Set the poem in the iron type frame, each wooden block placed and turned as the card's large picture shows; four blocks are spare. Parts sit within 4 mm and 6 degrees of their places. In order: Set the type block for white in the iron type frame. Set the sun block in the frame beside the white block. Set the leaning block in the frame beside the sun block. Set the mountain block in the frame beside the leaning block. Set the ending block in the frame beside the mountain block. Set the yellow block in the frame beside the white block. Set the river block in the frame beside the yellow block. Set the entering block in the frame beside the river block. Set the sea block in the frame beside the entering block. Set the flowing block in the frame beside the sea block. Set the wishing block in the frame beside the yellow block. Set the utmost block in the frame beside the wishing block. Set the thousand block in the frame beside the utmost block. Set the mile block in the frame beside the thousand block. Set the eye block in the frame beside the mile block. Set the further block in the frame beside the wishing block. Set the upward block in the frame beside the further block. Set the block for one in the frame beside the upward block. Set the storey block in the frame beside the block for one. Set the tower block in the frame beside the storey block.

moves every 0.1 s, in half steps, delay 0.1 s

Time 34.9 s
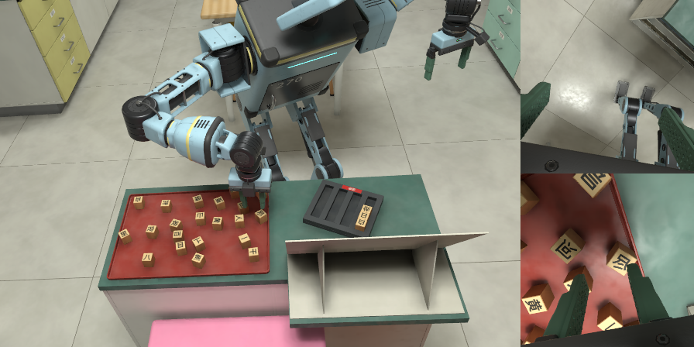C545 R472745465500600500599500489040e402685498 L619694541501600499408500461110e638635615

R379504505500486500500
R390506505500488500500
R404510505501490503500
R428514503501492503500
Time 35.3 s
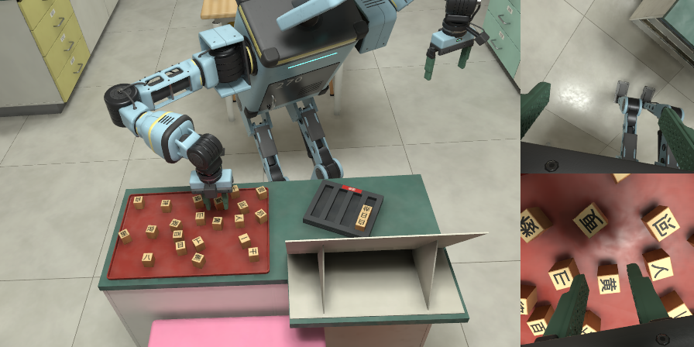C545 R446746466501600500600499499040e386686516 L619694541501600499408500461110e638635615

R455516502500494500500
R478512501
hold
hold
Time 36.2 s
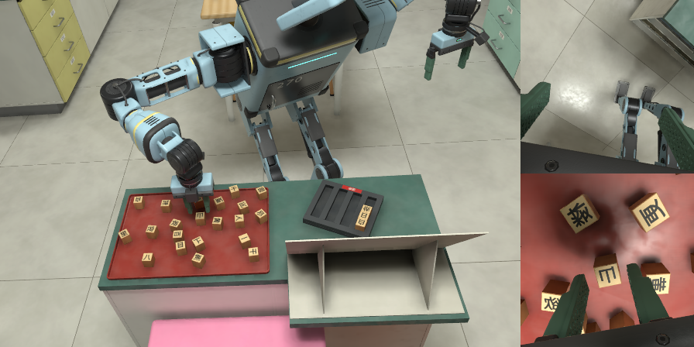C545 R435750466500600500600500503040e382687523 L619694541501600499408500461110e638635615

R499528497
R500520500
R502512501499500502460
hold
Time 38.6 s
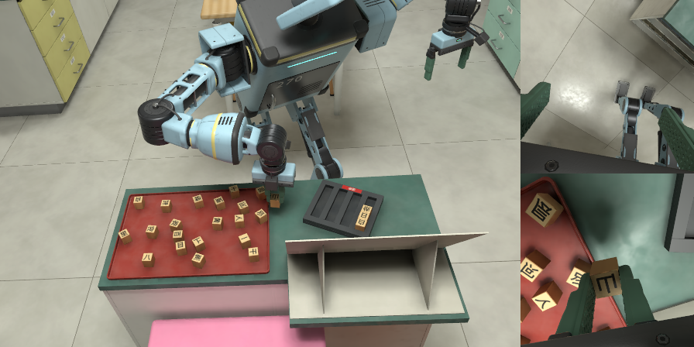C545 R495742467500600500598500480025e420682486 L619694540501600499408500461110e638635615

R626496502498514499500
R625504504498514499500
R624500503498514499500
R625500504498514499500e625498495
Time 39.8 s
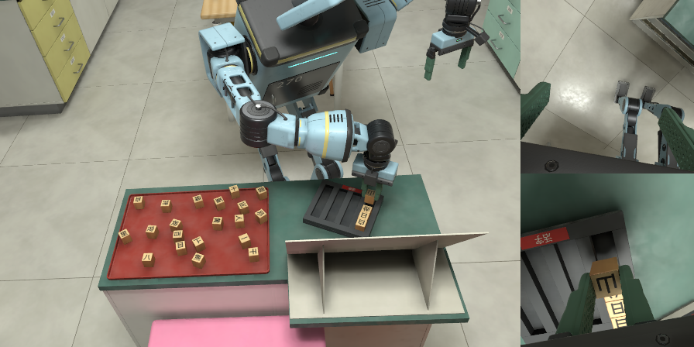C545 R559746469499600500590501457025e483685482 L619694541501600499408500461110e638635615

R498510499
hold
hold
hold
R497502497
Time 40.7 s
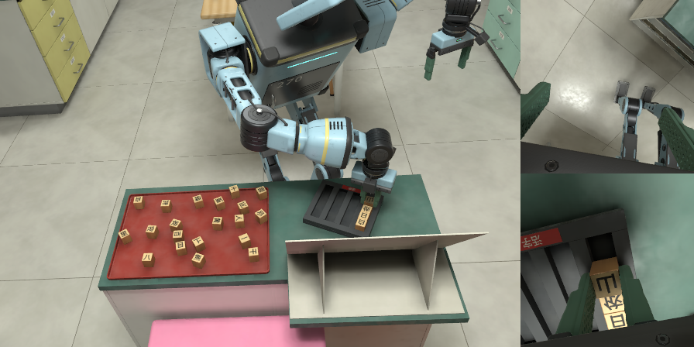C545 R558752469500600500590500457025e482688482 L619694541501600499408500461110e638635615

R501512498
R501510498
hold
hold
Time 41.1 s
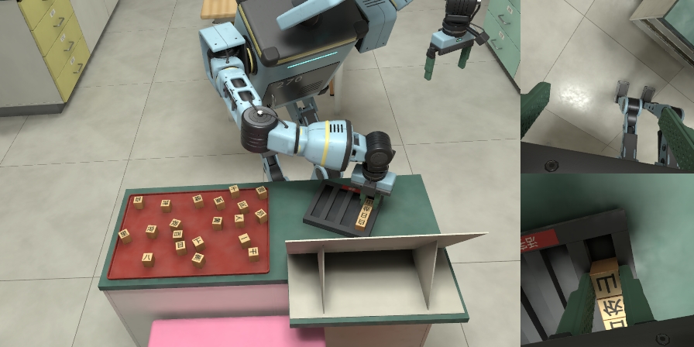C545 R558754468500600500590500457025e483689482 L619694541501600499408500461110e638635615

R498500499500500500510
R498500499500500500508
R500500500
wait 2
R500480500
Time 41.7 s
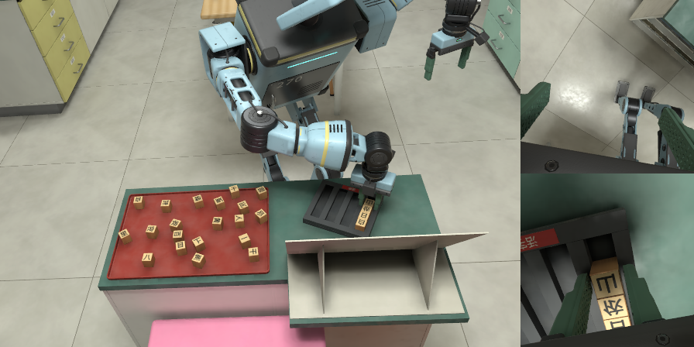C545 R558754468500600500590500457033e482689482 L619694541501600499408500461110e638635615

R500456500500500500507
R489454500
R476470500500504500500
R451486497500510500500
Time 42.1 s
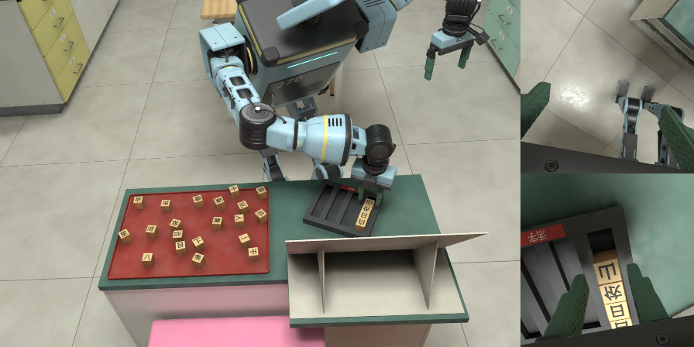C545 R557747468500600500590500457040e481686481 L619694541501600499408500461110e638635615

R425496497500514500500
R401500497500518500500
R387500497500522500500
R381500497502522501500
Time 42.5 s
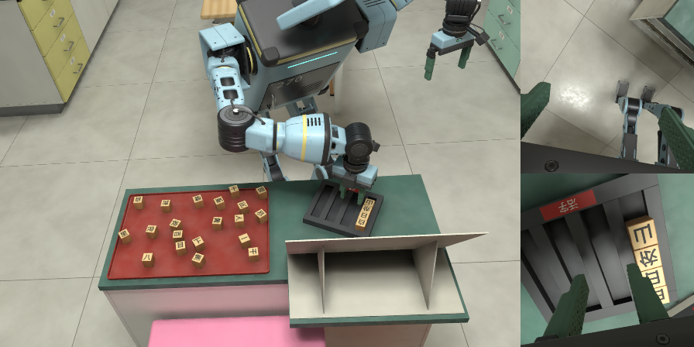C545 R542745468500600500585500448040e465684478 L619694541501600499408500461110e638635615

R378498498502522501500e383494506
R378498498502524501500e381490516
R381500497500524500500
R379502496500522500500
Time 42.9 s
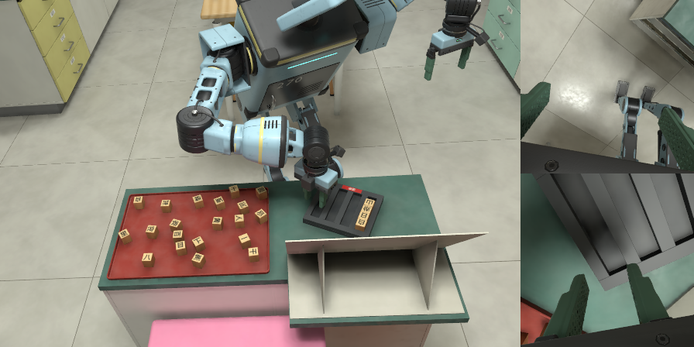C545 R516745467500600500575500434040e439683479 L619694541501600499408500461110e638635615

R378504498502522501500
R389506498501520503500
R404510498501518503500
R430514499500514500500
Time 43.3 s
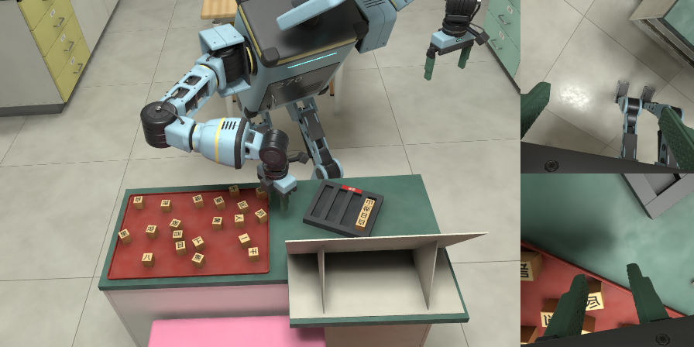C545 R490746466500600500563500423040e416684488 L619694541501600499408500461110e638635615

R457516498500508500500
R478512499e484496510
hold
R500500500
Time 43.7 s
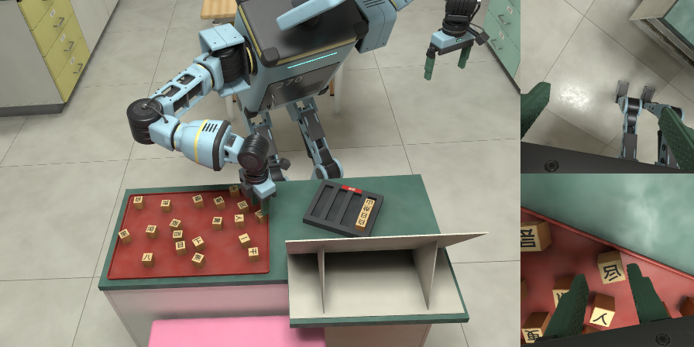C545 R479749466500600500558500418040e407685494 L619694541501600499408500461110e638635615

hold
R501498498500500500540
R504488500500500500540
R512470503500500500540
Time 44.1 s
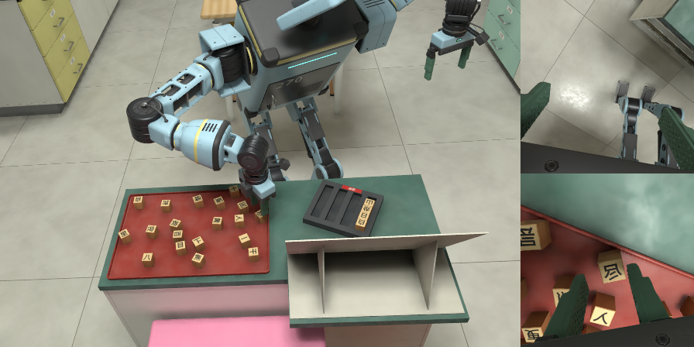C545 R479749466500600500558500418042e407685494 L619694541501600499408500461110e638635615

R524438504500500500540
R534408507500500500539
R541394507
R540392509e538450484
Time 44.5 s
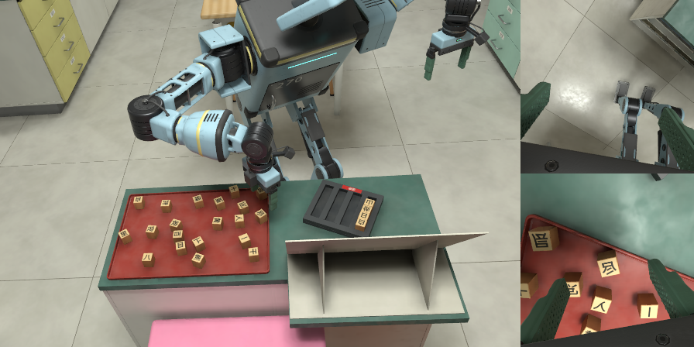C545 R484736467500600500558500418080e410681492 L619694541501600499408500461110e638635615

R532414508e532456488
R520444505
R510474502
hold
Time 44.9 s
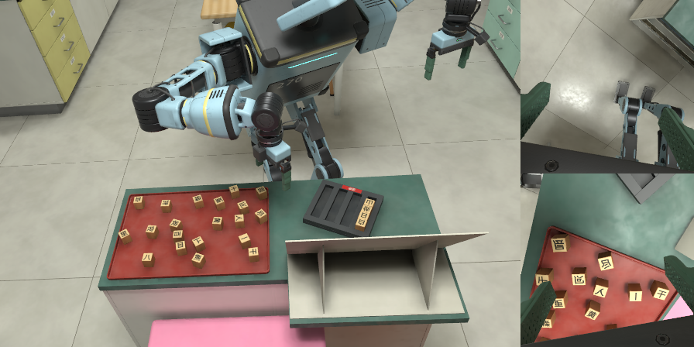C545 R491718468500600500558500419110e416673489 L619694541501600499408500461110e638635615

hold
R495514498500500500460
R488536497500500500460
R475570491500500500460
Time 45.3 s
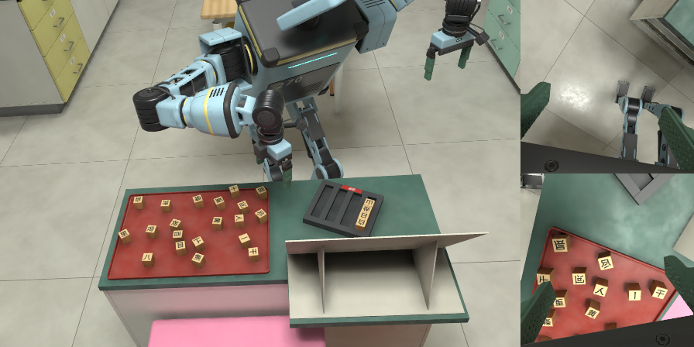C545 R491718468500600500558500418109e416673489 L619694541501600499408500461110e638635615

R466598489500498500460
R461610489500498500460
R461606489500498500500e474536514
R471578491500498500500
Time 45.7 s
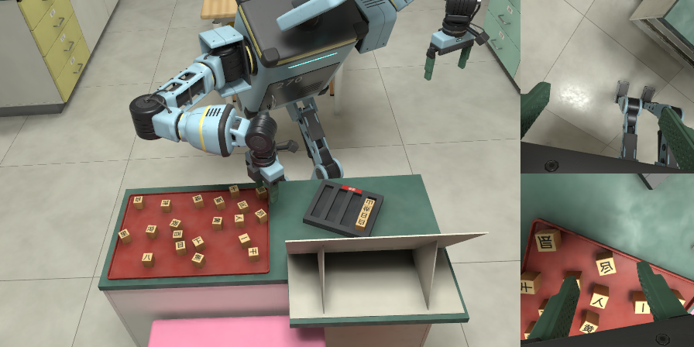C545 R484737466500600500559500419052e411681491 L619694541501600499408500461110e638635615

R483548494
R493522497
hold
hold
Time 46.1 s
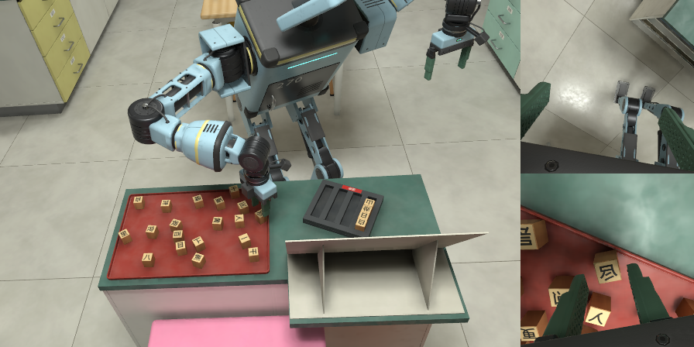C545 R480749465500600500559500419041e408685493 L619694541501600499408500461110e638635615

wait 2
R498522499500502500500
R498544499500504500500
R498540499
R500520500500500500460
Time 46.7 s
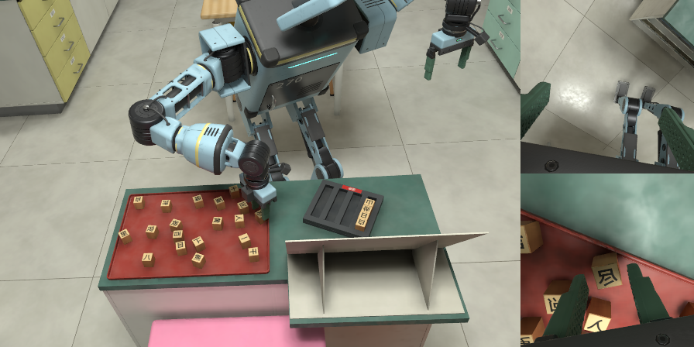C545 R480754465500600500558500419041e408687493 L619694541501600499408500461110e638635615

R499508502
hold
hold
R500498500
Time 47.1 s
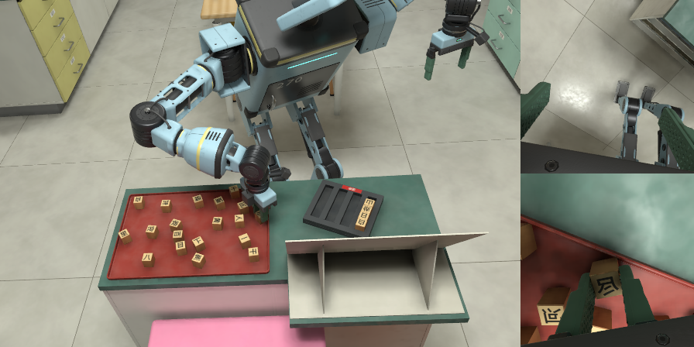C545 R480756465500600500558500418025e409688493 L619694541501600499408500461110e638635615

R500482500
R500462500
R500450500
R503448499500502500500
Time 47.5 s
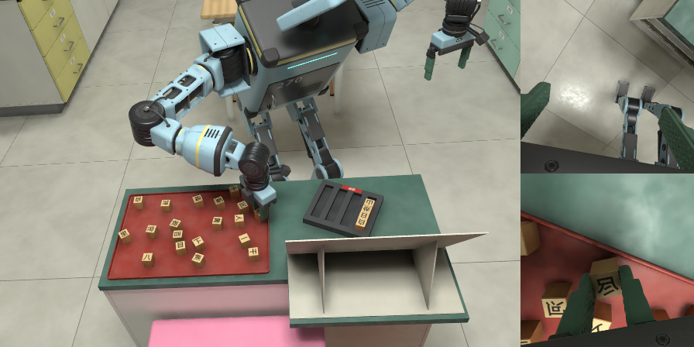C545 R479752465500600500558500418025e408687493 L619694541501600499408500461110e638635615

R511458500500508500500
R521470503500518500500e518482489
R538482504500536500500
R557488506500552500500
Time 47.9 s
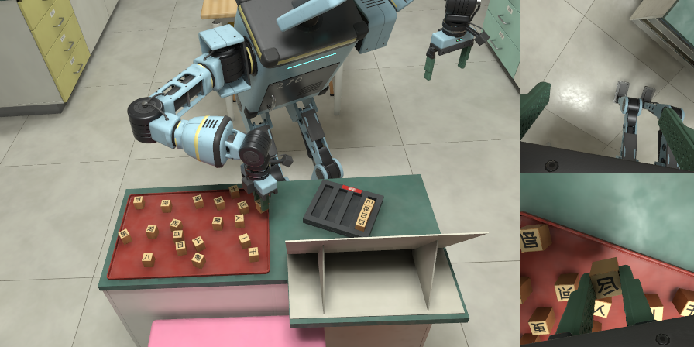C545 R482743465500600500552500415025e409683492 L619694541501600499408500461110e638636615

R571496508499564502500
R581500510499574502500
R585500512498578499500
R585500512498578499500e574492472
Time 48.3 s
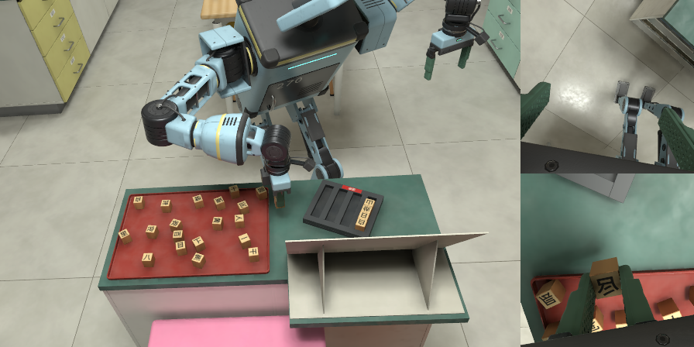C545 R496742467499600500509500400025e421682486 L619694541501600499408500461110e638636615

R584500509498578499500e577490476
R584500509498578499500e580494479
R583502511498580499500e575498484
R584498509498580499500e583496487
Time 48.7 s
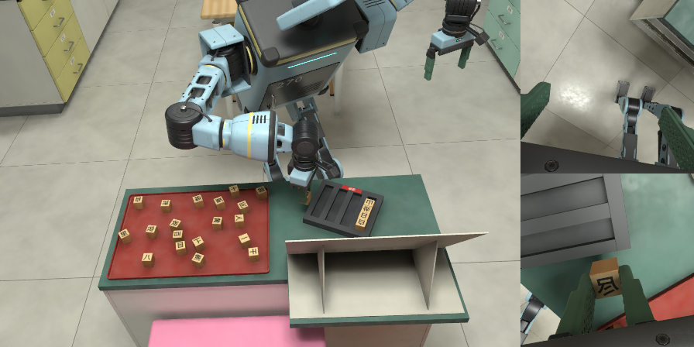C545 R514742469500600500453500412025e438681480 L619694541501600499408500461110e638635615

R584500509500578500500e583496491
R583500511500576500500
R585500512498578499500
R583502511498580499500
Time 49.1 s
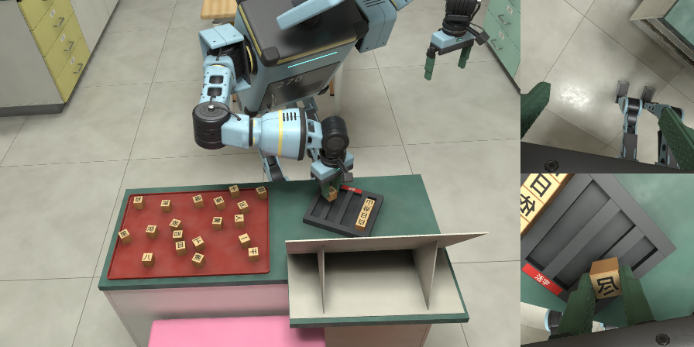C545 R533742471500600500412500453025e456680478 L619694540501600499408500461110e638635615

R584500509498580499500
R583500511498576499500
R575504510498570499500
R562508508498560499500
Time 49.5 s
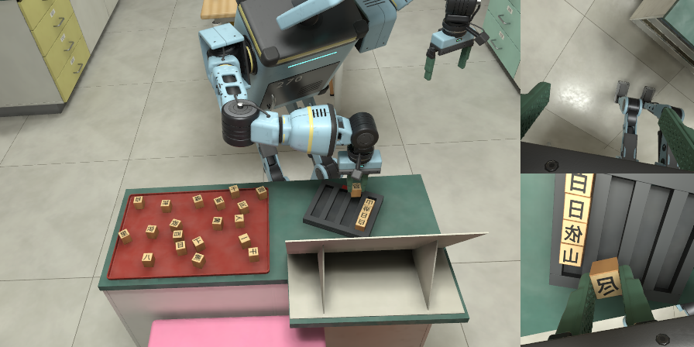C545 R551742474500600500400500509025e474681480 L619694541501600499408500461110e638635615

R544512505500542500500
R527518503500526500500
R513532501500512500500
R502542501
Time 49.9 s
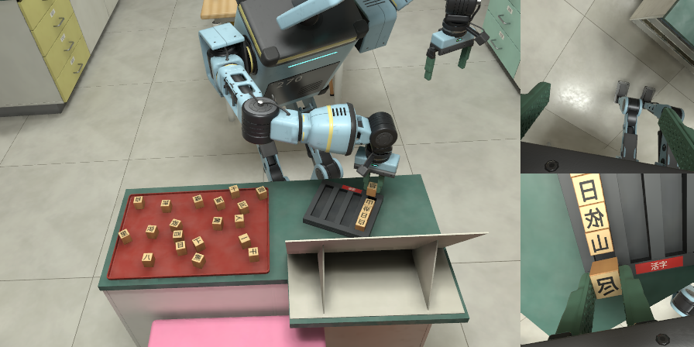C545 R561745475500600500409500542025e484683482 L619694541501600499408500461110e638635615

R498528499
R500508500
R500500500
hold
hold
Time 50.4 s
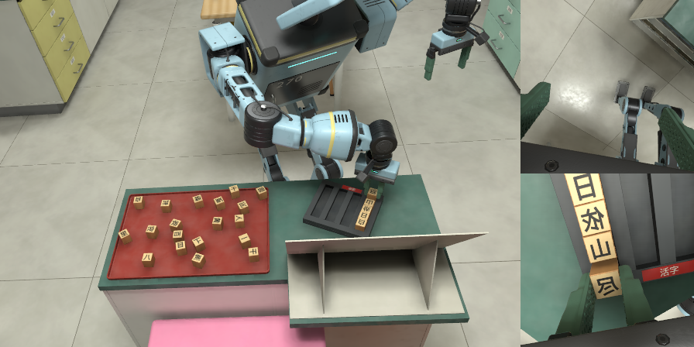C545 R561750475500600500410500543025e485686483 L619694541501600499408500461110e638635615

R497500497
R496502494
R496506494
R499510497
R500510500
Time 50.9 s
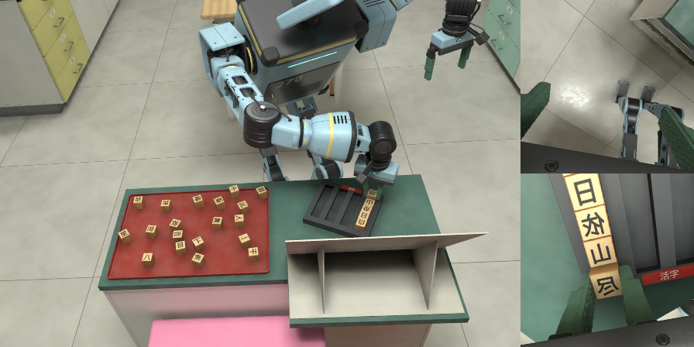C545 R561751474500600500410500543025e484686483 L619694541501600499408500461110e638635615

R500510500
R500512500
R500512500
hold
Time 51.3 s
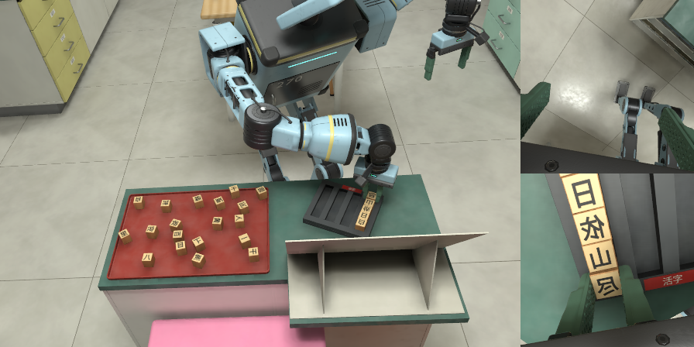C545 R561753474500600500410500543025e485687483 L619694541501600499408500461110e638635615

hold
R500500500500500500510
R500500500500500500508
hold
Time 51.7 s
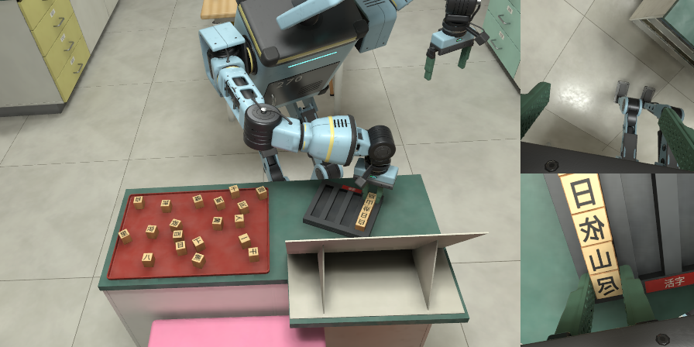C545 R561754474500600500410500543033e485688483 L619694541501600499408500461110e638635615

R500484500
R500460500500500500507e496474498
R492452499500496500500e486466496
R478464499500490500500
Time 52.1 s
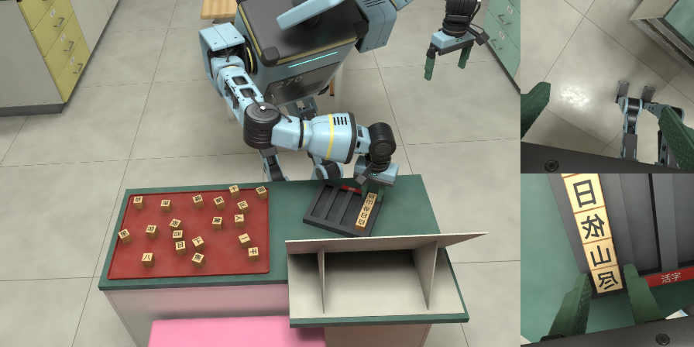C545 R561750474500600500410500543040e484685482 L619694540501600499408500461110e638635615

R452482494500478500500
R424494490500464500500
R398498489502452501500
R380500488502444501500
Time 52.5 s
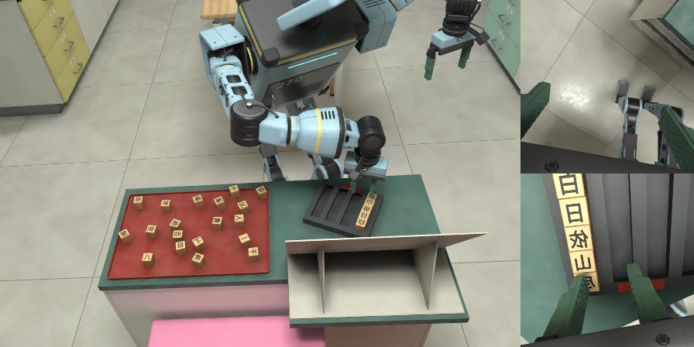C545 R551745473500600500404500528040e474682480 L619694541501600499408500461110e638635615

R372500486502438501500
R371500485502438501500
R371500485502438501500e374494516
R370500487502438501500
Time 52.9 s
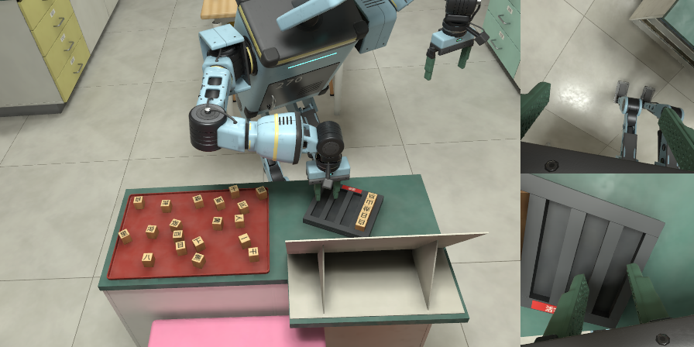C545 R524745470500600500401500484040e447682478 L619694541501600499408500461110e638635615

R372500488502438501500
R371502485502436501500
R371500485500436500500
R371500485500438500500
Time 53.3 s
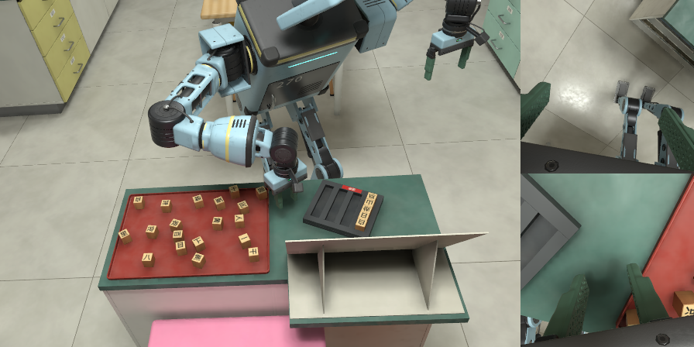C545 R495745467500600500420500440040e421682486 L619694541501600499408500461110e638635615

R371500485502438501500
R371504485502438501500
R379508487500440500500
R393512489500448500500
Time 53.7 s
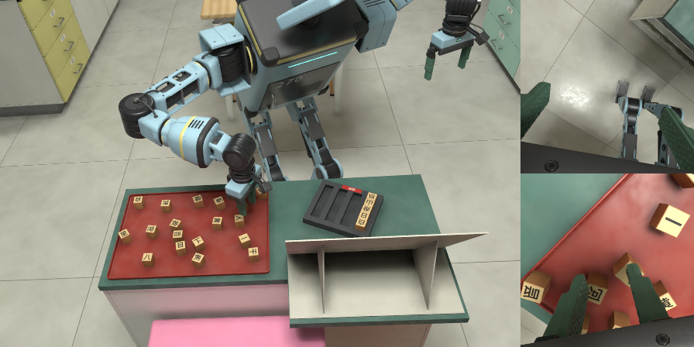C545 R467745463500600500455500411040e399684501 L619694541501600499408500461110e638635615

R418514492500460500500
R448514494502474501500
R473512497502486501500
R492506499500494500500
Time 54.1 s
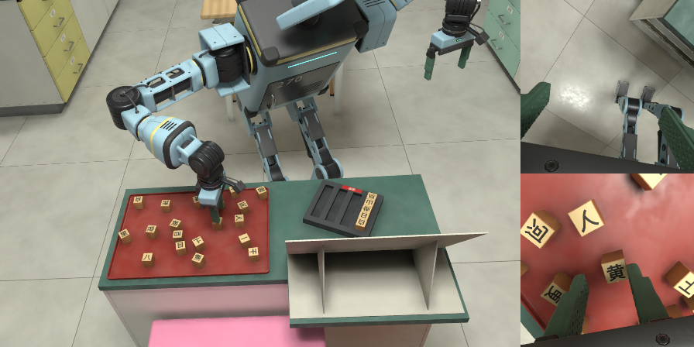C545 R449748462500600500484500401040e390686511 L619694541501600499408500461110e638635615

R498500499
hold
R500500500
R502514496
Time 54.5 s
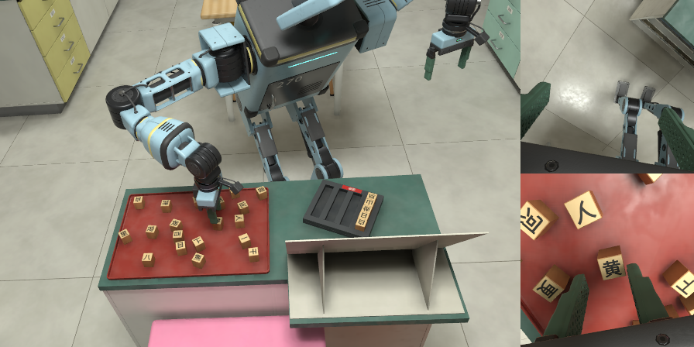C545 R448749461500600500486500401040e389686512 L619694541501600499408500461110e638635615

R501534492
R501538492
R500526496499500502460
R501512498
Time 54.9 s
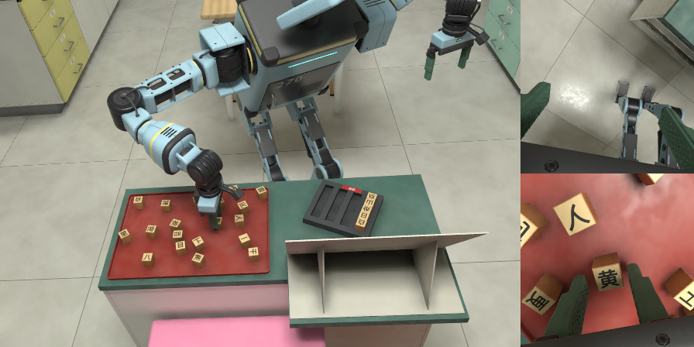C545 R448754460500600500486500401040e390687511 L619694540501600499408500461110e638635615

R500504500500500500500
hold
hold
R500490500
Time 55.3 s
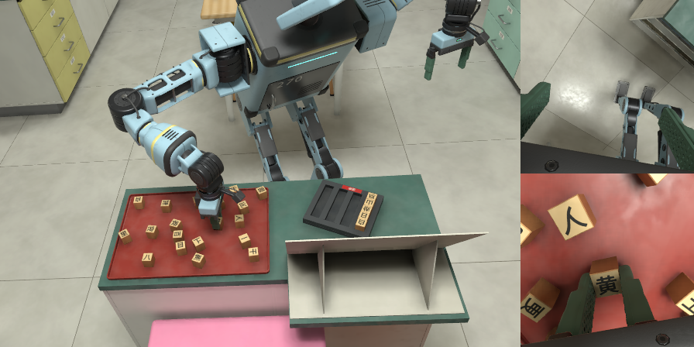C545 R448756460500600500486500401025e390688510 L619694541501600499408500461110e638635615

R500470500
R502454501
R502448501
R509454500500504500500e502486495
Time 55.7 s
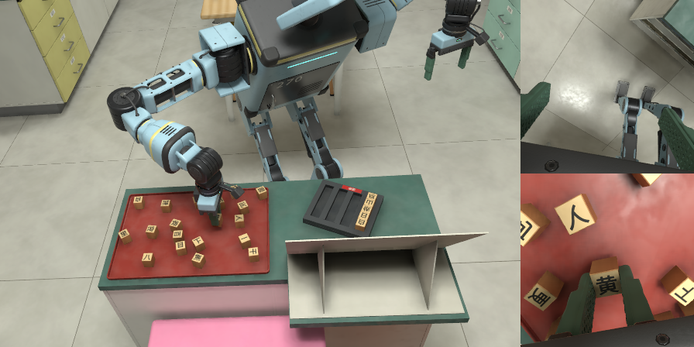C545 R448750460500600500486500401025e390687511 L619694541501600499408500461110e638635615

R521466498500512500500e509484484
R546480496500526500500
R572488497500542500500
R595492495500554500500
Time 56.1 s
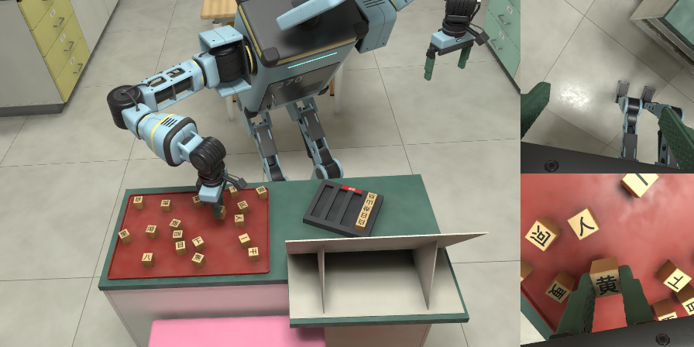C545 R453743460500600500476500403025e392684508 L619694541501600499408500461110e638635615

R610498495500564500500
R619500494500570500500
R621500495498572499500e593486435
R619500494497572501500
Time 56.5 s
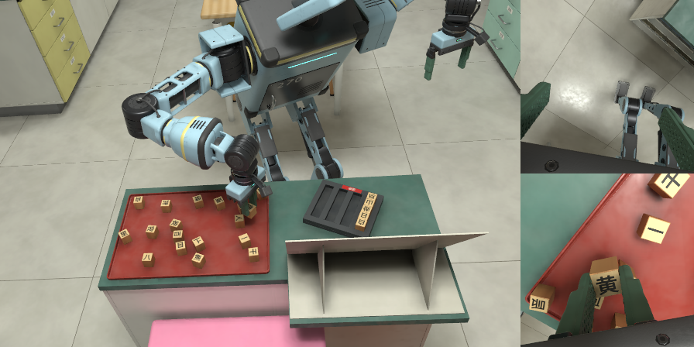C545 R476742459500600500435500424025e407682494 L619694541501600499408500461110e638635615

R620500493497572501500
R621500493498572499500
R621500495498572499500
R621500495498572499500e613496472
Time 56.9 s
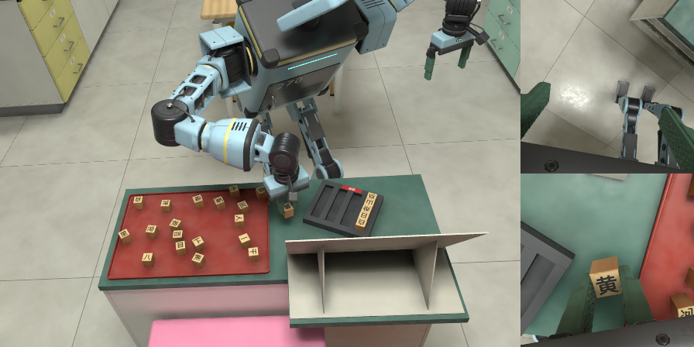C545 R502742458499600500405499467025e429680482 L619694541501600499408500461110e638636615

R619500494498570499500e611492482
R610504495498566499500
R598508496500560500500
R576510497498546499500
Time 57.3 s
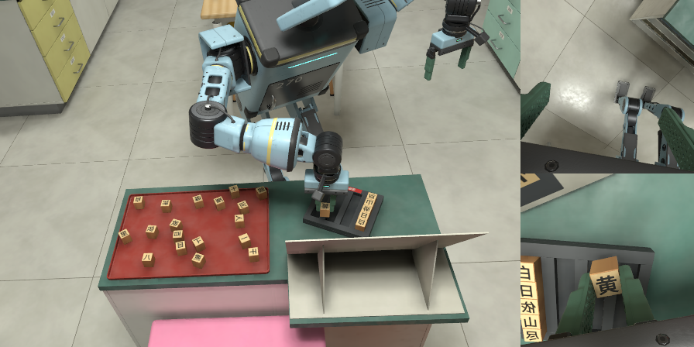C545 R528742457499600500402499519025e454680478 L619694541501600499408500461110e638635615

R550514496498530499500
R523526497498516499500
R507540499
R502536501
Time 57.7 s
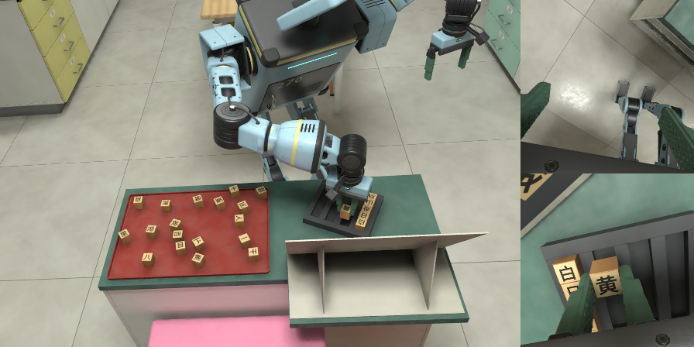C545 R540746456500600500410500543025e466682478 L619694541501600499408500461110e638635615

R500516500
hold
hold
hold
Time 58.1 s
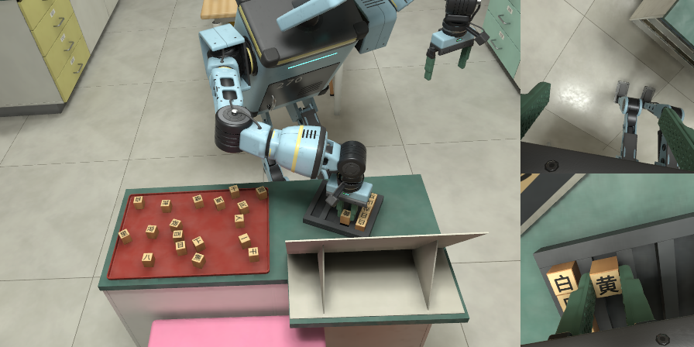C545 R540750456500600500410500543025e467684478 L619694541501600499408500461110e638635615

R501502498
R499504497
R498508499
R498510499
R499512497
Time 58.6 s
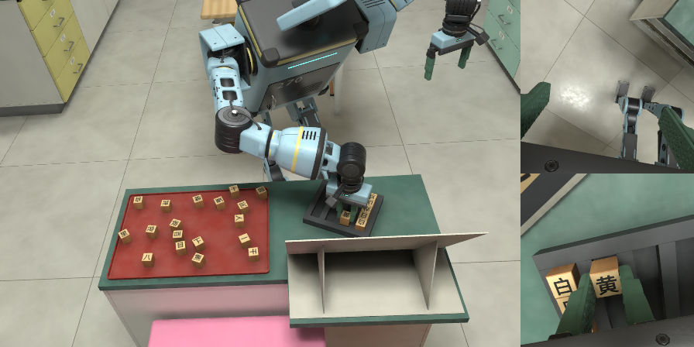C545 R540752456500600500410500543025e466685478 L619694541501600499408500461110e638635615

R499512497
R500510500
R500506500
hold
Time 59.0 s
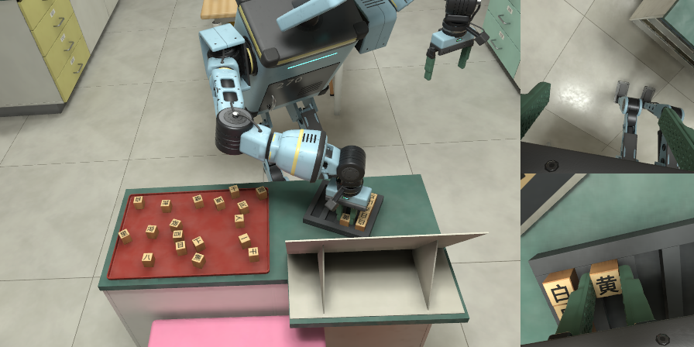C545 R540754456500600500410500543025e467686478 L619694541501600499408500461110e638635615

hold
R500500500500500500510
R500500500500500500508
hold
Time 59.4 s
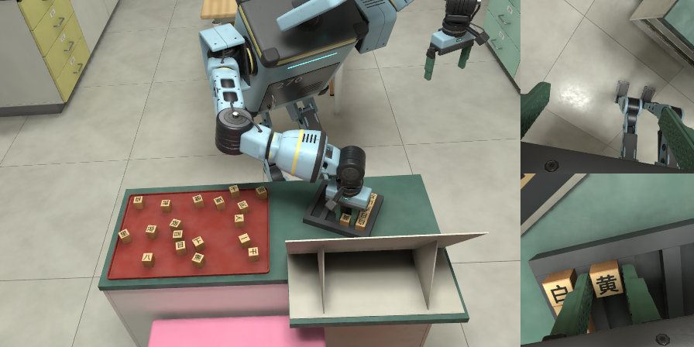C545 R540754456500600500410500543035e467686478 L619694541501600499408500461110e638635615

hold
R500498500
R500478500
R498456499500500500507
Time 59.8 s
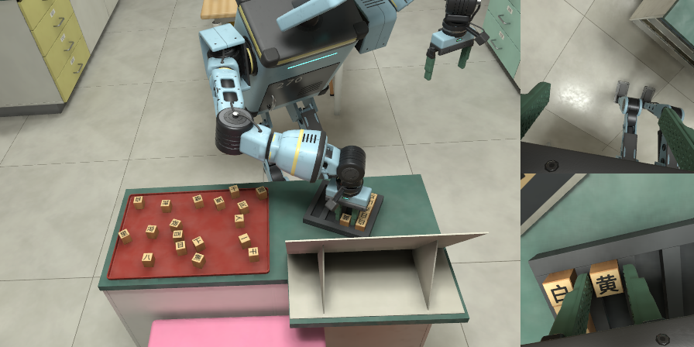C545 R540753456500600500410500543033e467686478 L619694541501600499408500461110e638635615

R490456502500496500500
R477470507500492500500
R450486513500484500500
R426494517500476500500
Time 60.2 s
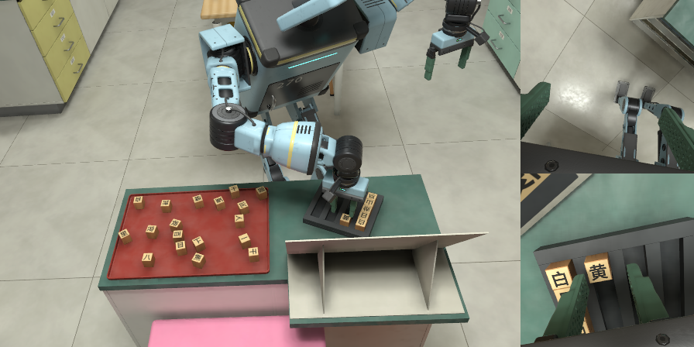C545 R536745457500600499408500539040e463682478 L619694541501600499408500461110e638635615

R406500523502470501500e406490504
R394500527502464501500
R388500529502462501500
R386502530502462501500
